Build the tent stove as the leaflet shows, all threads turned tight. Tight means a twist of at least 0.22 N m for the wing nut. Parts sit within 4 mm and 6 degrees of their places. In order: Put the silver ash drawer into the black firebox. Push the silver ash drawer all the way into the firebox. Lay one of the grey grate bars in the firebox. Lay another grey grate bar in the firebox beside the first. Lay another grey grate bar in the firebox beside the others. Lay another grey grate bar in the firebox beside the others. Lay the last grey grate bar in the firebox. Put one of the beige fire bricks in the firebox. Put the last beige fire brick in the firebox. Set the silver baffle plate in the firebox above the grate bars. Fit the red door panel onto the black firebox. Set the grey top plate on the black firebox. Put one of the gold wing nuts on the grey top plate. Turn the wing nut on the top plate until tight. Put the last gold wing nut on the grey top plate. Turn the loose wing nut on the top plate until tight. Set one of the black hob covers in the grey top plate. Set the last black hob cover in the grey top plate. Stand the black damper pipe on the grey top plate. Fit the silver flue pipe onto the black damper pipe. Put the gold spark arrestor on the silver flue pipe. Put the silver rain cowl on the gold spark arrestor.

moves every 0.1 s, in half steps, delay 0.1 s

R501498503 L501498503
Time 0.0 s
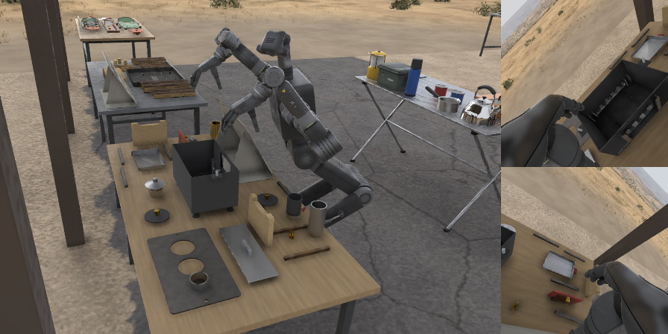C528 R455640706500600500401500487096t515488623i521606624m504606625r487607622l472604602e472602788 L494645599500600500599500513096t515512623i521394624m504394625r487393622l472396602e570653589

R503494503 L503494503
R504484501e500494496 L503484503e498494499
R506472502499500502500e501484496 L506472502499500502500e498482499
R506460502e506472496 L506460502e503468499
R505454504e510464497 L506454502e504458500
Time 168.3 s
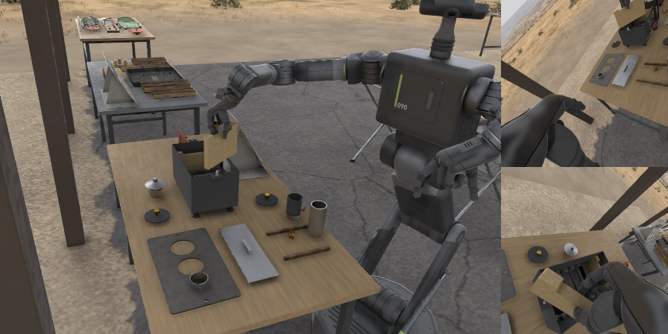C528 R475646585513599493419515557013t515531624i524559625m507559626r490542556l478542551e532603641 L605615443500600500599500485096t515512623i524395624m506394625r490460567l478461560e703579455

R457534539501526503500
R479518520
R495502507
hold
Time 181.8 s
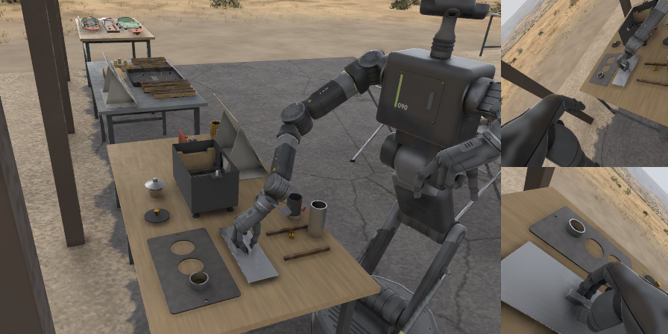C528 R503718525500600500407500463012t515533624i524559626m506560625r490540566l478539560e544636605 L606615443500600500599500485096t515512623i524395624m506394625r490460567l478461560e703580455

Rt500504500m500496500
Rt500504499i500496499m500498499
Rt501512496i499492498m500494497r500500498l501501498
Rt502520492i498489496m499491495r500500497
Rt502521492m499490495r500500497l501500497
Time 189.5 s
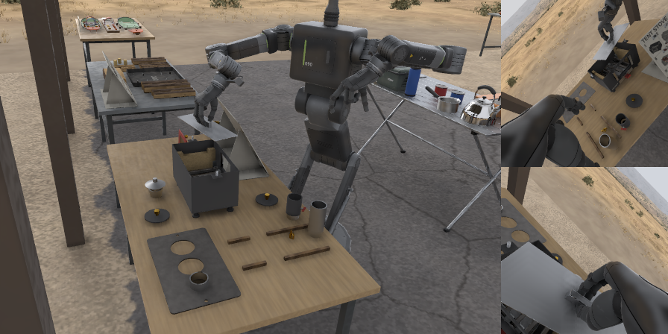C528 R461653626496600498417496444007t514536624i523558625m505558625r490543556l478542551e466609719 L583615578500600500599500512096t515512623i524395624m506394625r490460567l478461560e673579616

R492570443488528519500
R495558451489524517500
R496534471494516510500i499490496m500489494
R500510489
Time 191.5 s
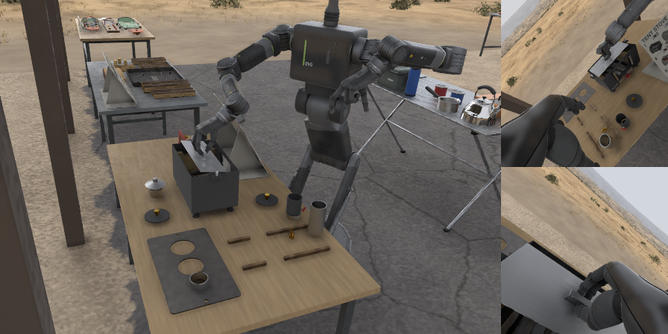C528 R459676612482598491408480465007t514536624i523557625m506558625r490543556l478542551e479620704 L583615577500600500599500512096t515512623i524395624m506394625r490460567l478461560e673579616

R504528506
R509518505
R512506507
R509500505500500496500
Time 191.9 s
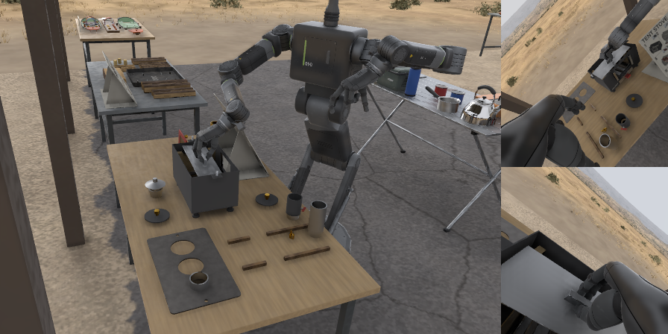C528 R460683613482598491408480465007t515536624i523557625m506557625r490543556l478542551e481624704 L583615577500600500599500512096t515512623i524395624m506394625r490460567l478461560e673579616

R502502505504500489500
R497504503506500485500
R496504500507500483500
R494502500506500485500
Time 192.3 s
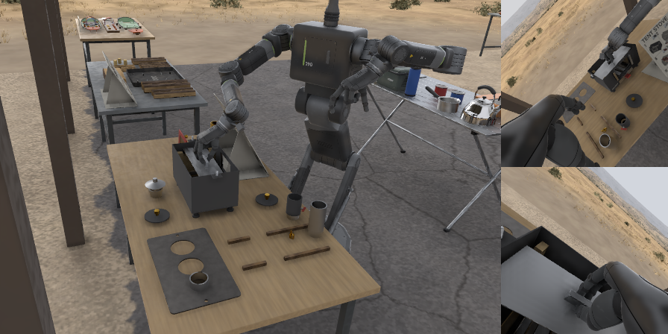C528 R461684613487599493407486465007t514536624i523557625m506558625r490543556l478542551e482624703 L583615577500600500599500512096t515512623i524395624m506394625r490460567l478461560e673579616

R494500500504500489500
R496496500500500494500
hold
hold
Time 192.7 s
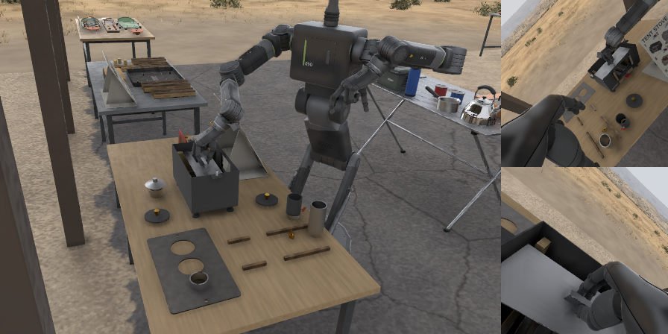C528 R460686613495600496407494464007t515536624i523557625m506558625r490543556l478542551e482623702 L583615577500600500599500512096t515512623i524395624m506394625r490460567l478461560e673579616

R500492504500500500500
hold
R499496502t501511497i500495498m500494497
R499496502t499500500i500499500m500499500
Rt500499500i500501500m500501500
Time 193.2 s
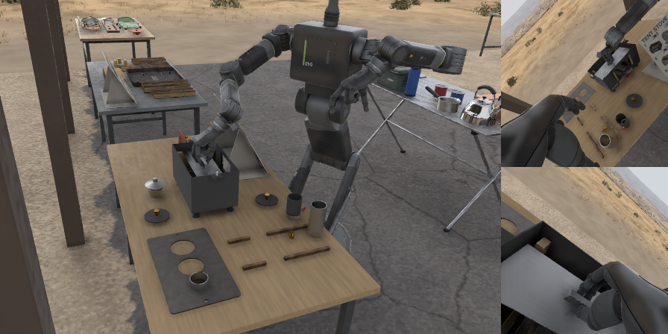C528 R460686613496600496407494464008t514535624i523557625m506558625r490543556l478542551e482624702 L583615577500600500599500512096t515512623i524395624m506394625r490460567l478461560e673579616

Rt500499500i499502500m500502500
Rt500499500i500502500m500502500
Rt500498500i500503500m500503500
Rt501493500i500508500m500507500r500498504l500499503
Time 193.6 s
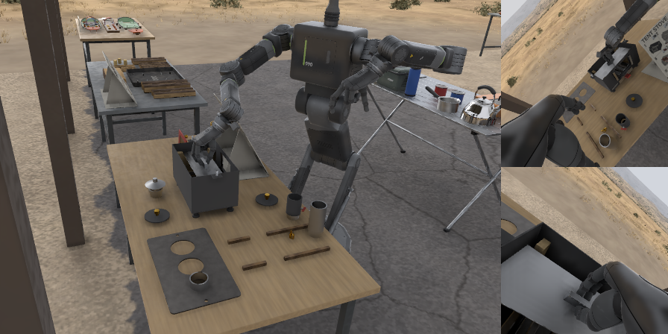C528 R460686613495600496407494464012t514533625i523560626m506560625r490543556l478542551e482623702 L583615577500600500599500512096t515512623i524395624m506394625r490460567l478461560e673579616

Rt501494500i500507500r500499504
Rr500498507l501498506
Ri501501500l501499503
Rr500500503
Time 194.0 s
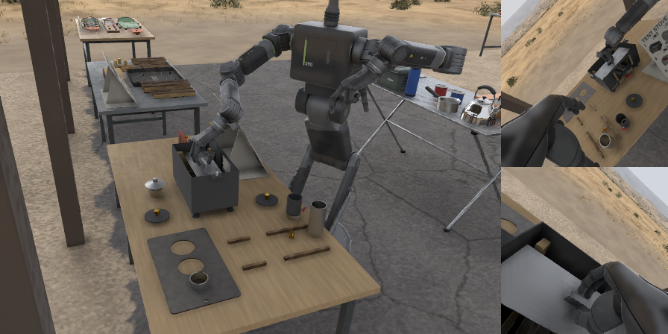C528 R460686613496600496407494464025t515527624i523567626m506567625r490541562l479540556e483623702 L583615577500600500599500512096t515512623i524395624m506394625r490460567l478461560e673579615

Rr500500502l500500502
R500488504r500500502
R499468504
R499442504r500500502l500500502e483472500
R499424502m501501500e480464501
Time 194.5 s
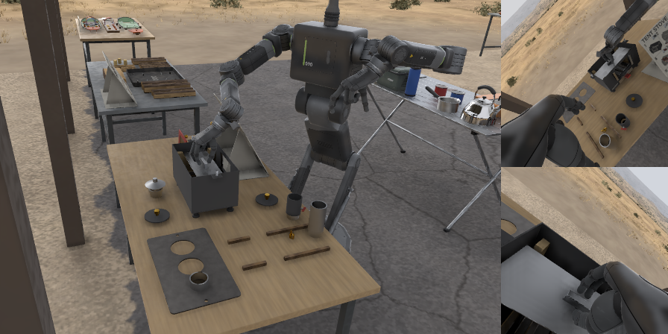C528 R460684613495600496407494465025t515526624i524567626m506567625r490541565l478539558e482623703 L583615577500600500599500512096t515512623i524395624m506394625r490460567l478461560e673579615

R499422504e480462501
R501432503
R501450503
R499474504
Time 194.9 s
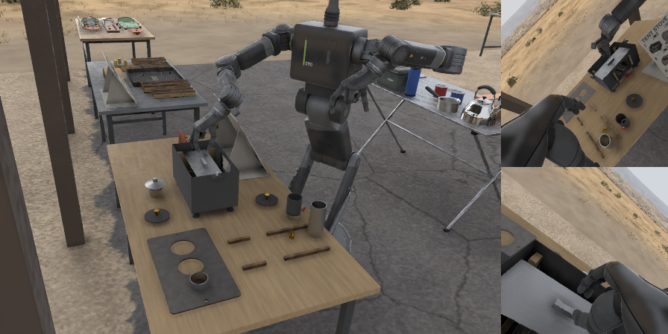C528 R460670613495600496407494464026t515526624i524567626m507568625r490541566l478539560e478616703 L583615577500600500599500512096t515512623i524395624m506394625r490460567l478461560e673579616

R499490504
hold
hold
R485496539501500498500t500495500i500505500m500505500
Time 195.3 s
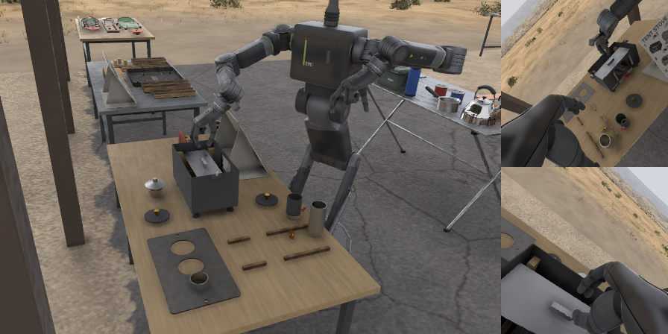C528 R460667613496600496407494465026t515526624i524567626m507568625r490541566l478539560e477615703 L583615577500600500599500512096t515512623i524395624m506394625r490460567l478461560e673579616

R470492578501500496500t500492500i500508500m500508500
R455492609501500496500i500507500
R455494616501500496500e447494604
R456500620504500495500
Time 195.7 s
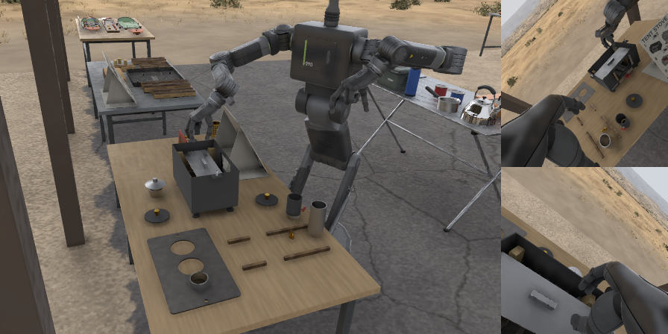C528 R454666627497600497407496464041t515519624i524574626m507575625r490541566l478539560e470615715 L583615577500600500599500512096t515512623i524395624m506394625r490460567l478461560e673579616

R458502619504500495500
R461510616502498494500
R464516615502498494500
R463522618502500494500
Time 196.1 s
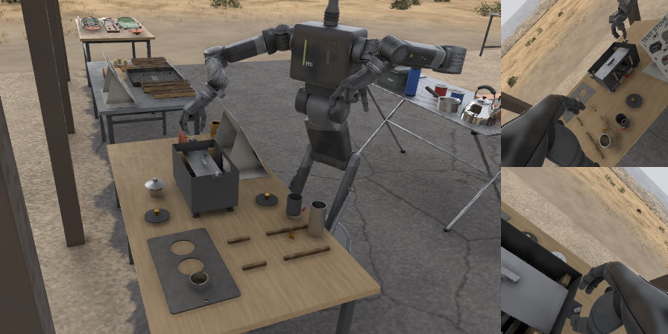C528 R446667649500600498407499464042t515519624i524575626m507576625r490541566l478539560e462614736 L583615577500600500599500512096t515512623i524395624m506394625r490460567l478461560e673579616

R466528615504500495500e493484607
R468534614e500482601
R471538613503500497500e505480598
R471542613501500496500
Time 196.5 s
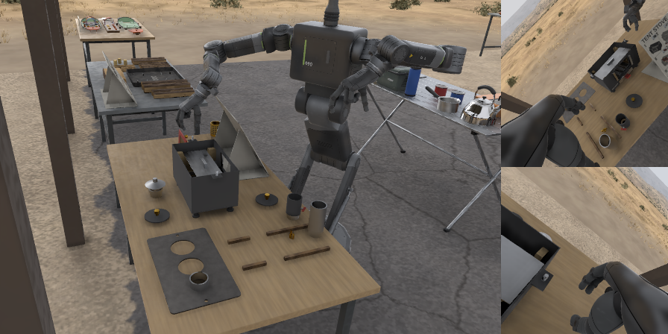C528 R439673672503600500407503464042t515519624i524575626m507576625r490541566l478539560e460612757 L582615578500600500599500512096t515512623i524395624m506394625r490460567l478461560e673579615

R471544613502500494500
R472544611
R472544611501500496500
R472544611501500496500
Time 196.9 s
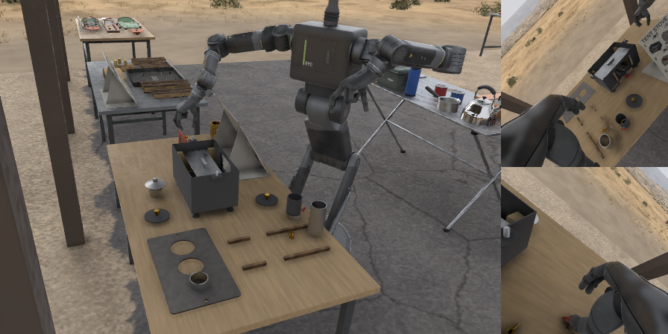C528 R433682693505600502407505464042t515519624i524575626m507576625r490541566l478539560e463608775 L582615578500600500599500512096t515512623i524395624m506394625r490460567l478461560e673579615

R470544611501500496500
R473540603
R477534588503500499500
R485520554
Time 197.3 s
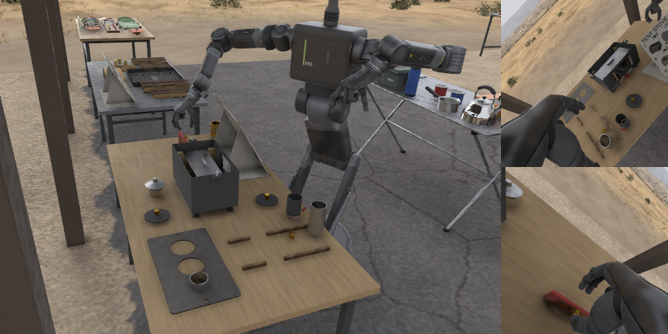C528 R427691714507600502407508464042t515519624i524575626m507576625r490541566l478539560e467603787 L582615578500600500599500512096t515512623i524395624m506394625r490460567l478461560e673579615

hold
R499500502
R501498498500500500500
hold
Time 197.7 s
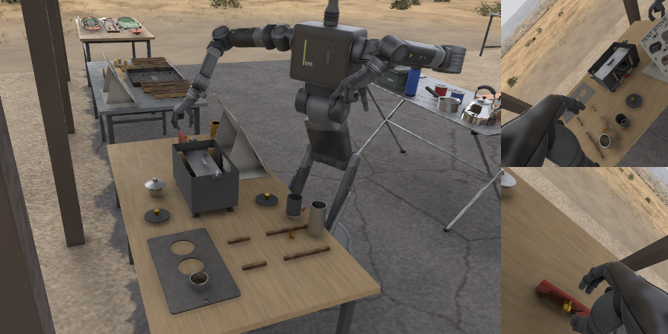C528 R426693719507600503407508464042t515519624i524575626m507576625r490541566l478539560e468601790 L583615578500600500599500512096t515512623i524395624m506394625r490460567l478461560e673579615

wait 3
R501500498
hold
R501500498
hold
